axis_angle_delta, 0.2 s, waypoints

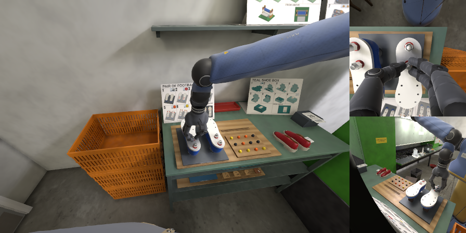R 564 88 148, 0 0 -100, -44 90 0, 4, tips 0 -15 176, 15 10 177, -15 12 177. Base. Camera 136 28 639, 72 29 -64, 37 -93 0

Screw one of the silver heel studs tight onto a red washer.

position: -0.2 0.1 0.0; rotation: 0.00 0.00 -1.00 45.5; gripper: 0.0; thumb: 0.0 1.2 -0.6; index: 0.0 -0.6 -0.3; middle: 0.0 -0.7 -0.3
base: 0.0 -0.1 0.0
